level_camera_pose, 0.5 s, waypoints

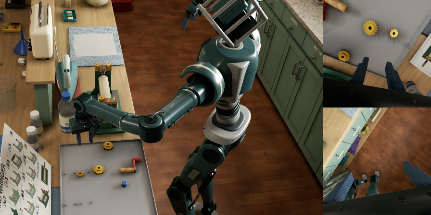R 238 1093 1953, -23 96 12, 50 1 87, 110. L -200 1287 1254, 1 100 0, -92 1 -39, 38. Base. Camera 2286, 6 65 76, 100 -9 0
R559773738477596512550501587110 L450822563501600500408501461038 B500500500

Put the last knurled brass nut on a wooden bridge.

L446840544500600500423500436038
